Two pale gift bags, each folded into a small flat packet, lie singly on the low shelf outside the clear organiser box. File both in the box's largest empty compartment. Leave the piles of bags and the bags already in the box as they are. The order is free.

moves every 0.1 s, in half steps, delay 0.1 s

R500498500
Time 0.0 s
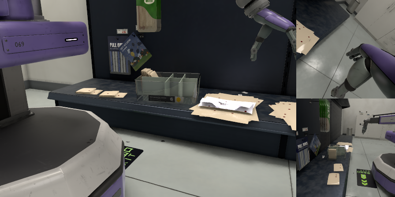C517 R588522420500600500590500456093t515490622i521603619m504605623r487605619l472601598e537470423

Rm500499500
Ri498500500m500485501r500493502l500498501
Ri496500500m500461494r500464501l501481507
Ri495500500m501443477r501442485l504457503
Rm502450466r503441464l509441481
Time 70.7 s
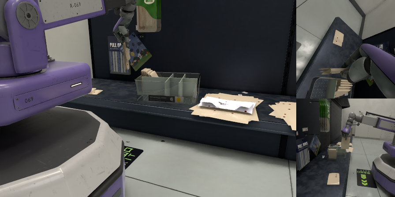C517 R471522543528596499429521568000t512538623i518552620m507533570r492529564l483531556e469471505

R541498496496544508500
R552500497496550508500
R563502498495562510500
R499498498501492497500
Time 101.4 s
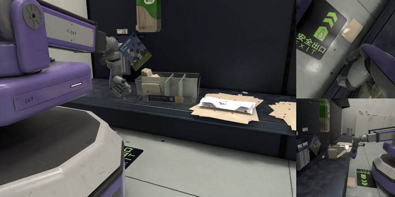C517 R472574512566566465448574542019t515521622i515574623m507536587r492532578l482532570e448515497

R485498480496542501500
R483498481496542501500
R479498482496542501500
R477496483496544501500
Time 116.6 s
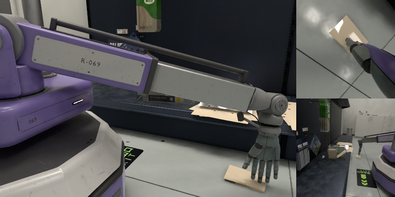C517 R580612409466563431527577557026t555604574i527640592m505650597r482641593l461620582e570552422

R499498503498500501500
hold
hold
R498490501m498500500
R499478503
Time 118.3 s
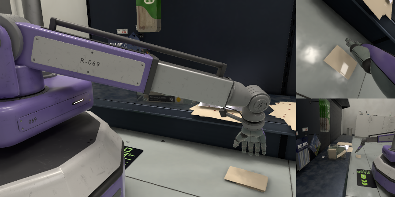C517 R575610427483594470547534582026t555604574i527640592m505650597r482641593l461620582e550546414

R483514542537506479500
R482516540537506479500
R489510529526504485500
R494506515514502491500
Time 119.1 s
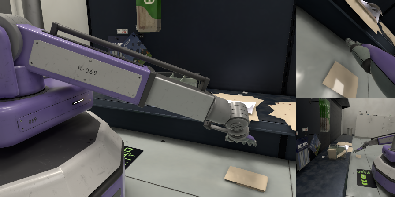C517 R572614438500600499553501585026t555604574i527640592m505650597r482641593l461620582e537554410

Rt516486508i497493508m499489511r500496504
Rt522459526i492481518m499448526r501468522l501488511
Rt506432540i491473520m500406509r505421519l507454521
Rt466415541i492472517m502407479r508404487l516426505
Rt446427523m503445470r507428464l518431479
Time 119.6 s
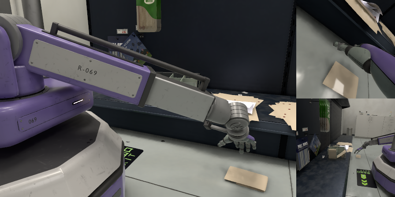C517 R572614438500600499553501585028t576565600i520622609m503595623r484604616l463603596e538554410

Rt449455506l507459473
Rt473478497i500497501m501494492l508487483
Rm500496492r501498494l506497493
R500504500t497496498m500497494l503499494
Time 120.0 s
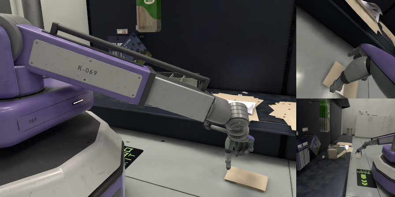C517 R572614438500600500553501585062t518494624i515604618m506539593r491532581l479534576e538554410

R500518500498500501500l502499497
R500534500l501500498
R501542502497500503500l501500499
R501538502
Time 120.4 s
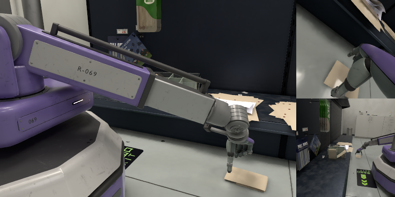C517 R572617438499600499553502585064t515490622i516603618m506536587r492531578l481532572e538557410

R499532503
R498524501
R500520500
R500518500
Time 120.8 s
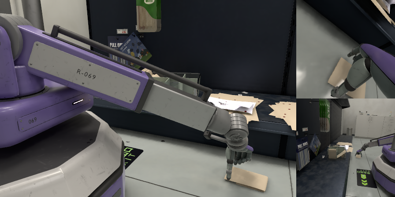C517 R572624439498600498553503585065t515490622i516603618m506536587r492531578l481532571e539562411

R500520500
R500518500
hold
hold
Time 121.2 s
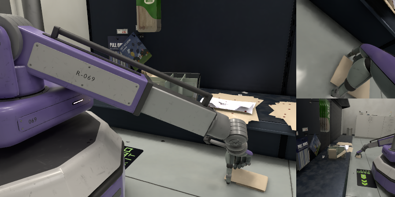C517 R572628438498600498553503585065t515490622i516603618m506536587r492531578l481532571e539566411

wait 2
Rt500501500i500499500
Rt500505500i500496501
Rt500508500i500493502
Rt500510500i500491503
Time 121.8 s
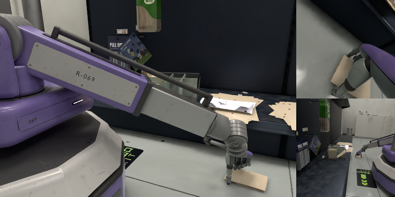C517 R572628438498600498553503585060t515494622i516601619m506536587r492531578l481532571e539566411

Rt500510500
Rt500505500i500496501
Rt500505500
Ri500497501
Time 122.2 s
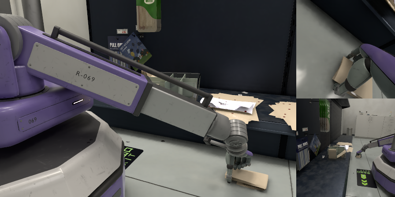C517 R572628438498600498553503585049t515501622i516594621m506536587r492531578l481532571e539566411

Ri500499500
Ri500498500
Rt500501500i500499500
Rt500515500i500485502m500499498r500499498l501500499
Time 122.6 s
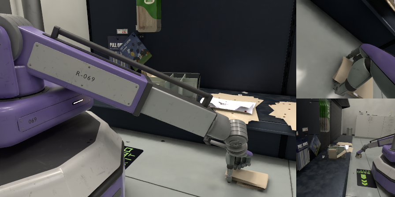C517 R572628438498600498553503585047t515502622i516594621m506536587r492531578l481532571e539566411

Rt502534496i502467500m500498496r500499496l502499496
Rt504549488i504451493m500498496r500499496
Ri503459492m500498496r500499496l502499496
R497502499498500501500t501524492i502473494m501499496r500499496l502499496
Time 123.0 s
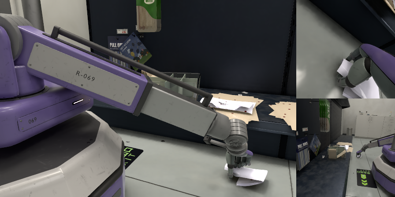C517 R572628439498600498553503585010t517526620i517570623m506534581r492531575l482531568e539566411

Rt500512496i501488497m501499496r500499496
R499502498t498501500i501499499m500499496r500499496l501499496
Rt497495502i499505501m500499496r500499496l501499496
Rt497496502i499505501m500499496r500499496
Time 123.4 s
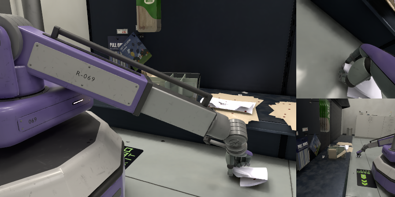C517 R572628438498600497553503585000t518533619i517561621m507533575r492529571l483530562e539566411

Rt498498501i499506501r500499496l501501498
Rt499500501i499504501m500500501r499500497l500501500
Ri499505501m500501504r499501499l500501502
R500498500m500501506r499501502l500501504
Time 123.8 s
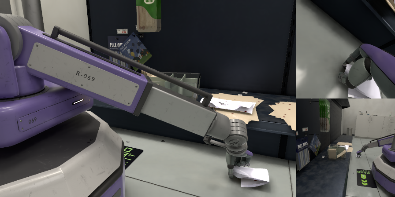C517 R572628438498600497553503585003t516529621i517562622m507532573r492529568l483530560e539566411

R501496502i499504500m500501506r500501503l500501505
R502488499m500501506r500501503l500501505
R504480499m499501506r500501503l500501505
R505472496i500501500m499501505
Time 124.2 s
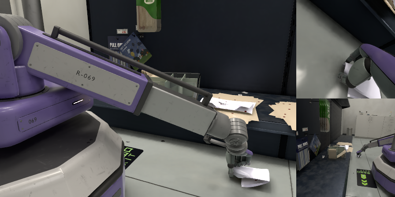C517 R572627438498600497553504585006t516529621i516567622m507534579r492530572l483531564e539565411

R505472496m500501503r500500502l500501503
R505472496t499500500m500501502
R505472496m500501502l500500502
R505470496
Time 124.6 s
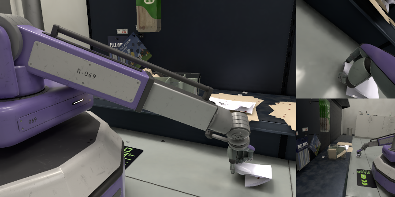C517 R573622438498600497553504585007t515529621i516568622m507535583r492530575l482532567e540561411

R503470497
R503470497
R503470497m500501501
R504468494
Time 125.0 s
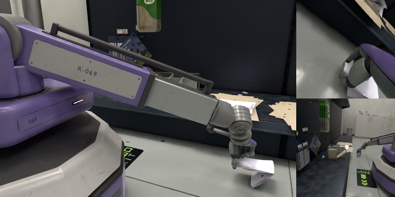C517 R574616437498600497553504585008t515529622i516568622m506535584r492530576l482531568e540555410

R502466495r500500501l501501501
R502466495m500500501
R502464495
R502466495
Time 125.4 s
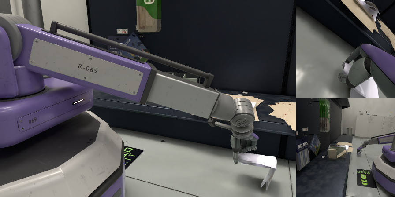C517 R574611436498600497553504585008t515529622i516568622m506536584r492531577l482532569e540551409

R501466496
R501464497
R502464495
R502464495
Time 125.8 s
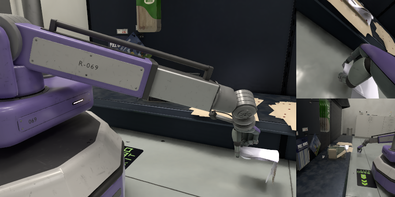C517 R575604435498600497553504585008t515529622i516568622m506535584r492531577l482532569e540546409

R502464495
R501464497
R501466496
R501466496
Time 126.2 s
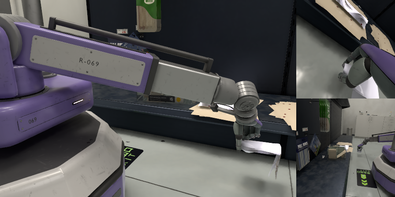C517 R575598435498600497553504585008t515529622i516568622m506535584r492531577l482532569e540540408

R502464495
R501472497
hold
R500494500
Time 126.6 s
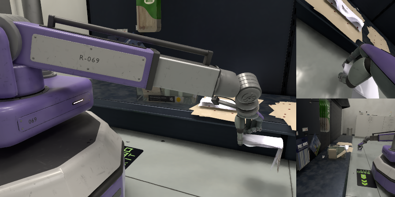C517 R575592434498600497553504585008t515529622i516568622m506535584r492531577l482532569e540535407

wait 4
R500492500
R500480500e498484501
R499466498e500468500
R499454498e497456499
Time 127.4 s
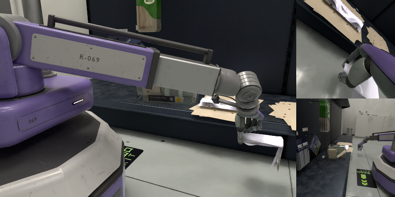C517 R575591434498600497553504585008t515529622i516568622m506535584r492531577l482532569e541534407

R500446500e498450501
R500434500e498440501
R500436500e498440501
R500444500e498448501
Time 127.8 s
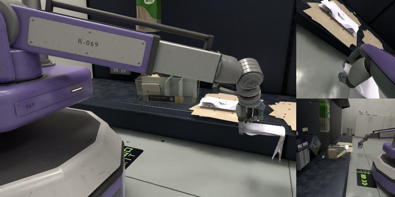C517 R575581434498600497553504585008t515529622i516568622m506535584r492531577l482532569e540524407

R500446500e498450501
R500448500e498450501
R500448500e498450501
R500446500e498448501
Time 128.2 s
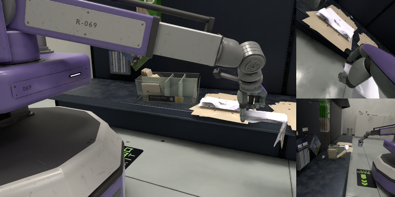C517 R575571434498600497553504585008t515529622i516568622m506535584r492531577l482532569e541514407

R498446501e498448501
R497444499e497448499
R499452498e497454499
R499448498e500450500
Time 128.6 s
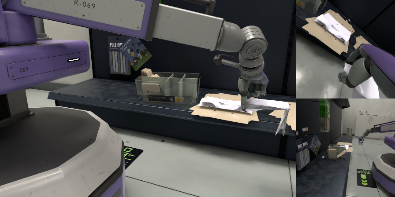C517 R575561434498600497553504585008t515529622i516568622m506535584r492531577l482532569e540504407

R500448500e498452501
R500446500e498448501
R500450500e498452501
R500456500e498458501
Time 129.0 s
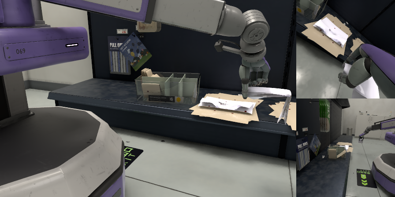C517 R575551434498600497553504585008t515529622i516568622m506535584r492531577l482532569e541494407

R500466500e500468500
R500480500
hold
hold
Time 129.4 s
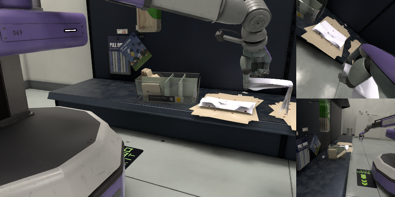C517 R576545434498600497553504585008t515529622i516568622m506535584r492531577l482532569e541488407

hold
hold
R494496500500498500500
R487496505500494500500
R475496508502488499500
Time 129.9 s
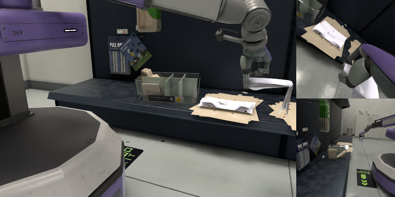C517 R575545434498600497553504585008t515529622i516568622m506535584r492531577l482532569e541488407

R464496512502482499500
R449494518501474502500
R436494524501466502500
R429494527501462504500
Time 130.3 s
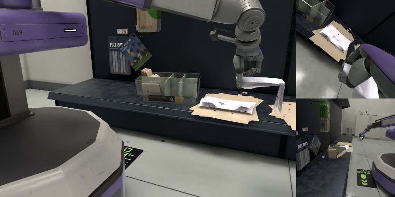C517 R567544437498600497541503591008t515529622i516568622m506535584r492531577l482532569e536487409

R428494525501462504500
R426494525501462504500
R429494527501462504500
R427496527501462504500
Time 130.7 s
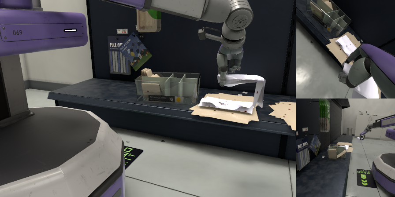C517 R554544442497600497517503599008t515529622i516568622m506535584r492531577l482532569e529486412

R429496527501462504500
R428496529501462504500
R428496531501460504500
R429496533501460504500
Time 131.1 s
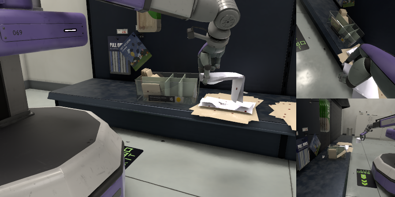C517 R540543447497600497492503600008t515529622i516568622m506535584r492531577l482532569e524486417

R432498536501462504500
R435498537499462504500
R435500539499462504500
R437500543501462504500
